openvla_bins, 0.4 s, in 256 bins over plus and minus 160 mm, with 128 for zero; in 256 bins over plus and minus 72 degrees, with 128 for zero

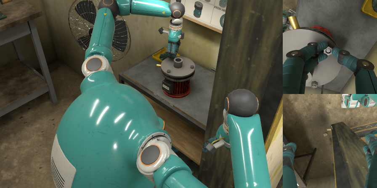R 238 199 856, 3 75 66, -53 -55 64, 126, tips 0 -75 146, 12 74 147, -12 74 147. L 160 -194 1487, 2 75 66, 48 -59 65, 7, tips 0 12 145, 12 -12 146, -12 -12 147. Base. Camera 1024, -3 -75 -66

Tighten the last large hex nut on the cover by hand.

128 128 128 128 128 128 255 128 128 128 128 128 128 128 128 128 129 129 127 130 192 185 0 128 128 128 128 128 128 128 128 128 128 128 128
